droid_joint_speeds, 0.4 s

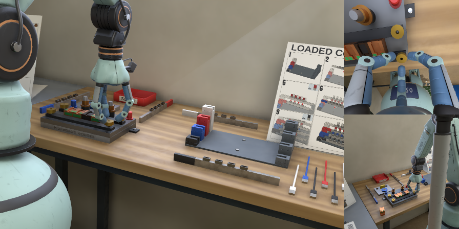R joints 4 14 135 2 24 123, 324 -24 66, 1 0 -100, -62 -79 -1, 29, tips 0 -23 146, 20 11 147, -19 11 146. Torso joints 286. Base. Camera -483 -500 381, 89 34 -31, 37 -92 7

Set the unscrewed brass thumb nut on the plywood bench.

[0.00, 0.06, 0.01, -0.02, -0.06, 1.70, 0.79, 0.000, 0.000, 0.000, 0.000, 0.000, 0.000, 0.000, 0.000, 0.000, 0.000, 0.000, 0.000, 0.000]
